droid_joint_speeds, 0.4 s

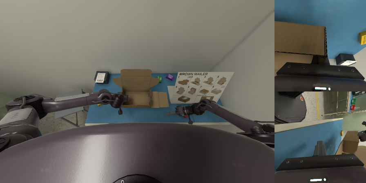R joints 8 60 -50 76 -50 35 83, 310 -257 59, 1 82 -57, 1 57 82, 0. L joints 47 45 -91 110 -31 -61 117, 437 110 127, 53 -1 -85, 2 100 1, 9. Torso joints 905. Base. Camera 120 -3 798, 48 -1 -88, -2 -100 0

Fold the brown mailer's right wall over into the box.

[0.74, -0.49, -0.25, -0.67, -0.39, -0.07, -0.06, 1.00, 0.01, 0.00, -0.02, -0.01, 0.04, 0.01, -0.02, 1.00, 0.000, 0.000, 0.000, 0.000]
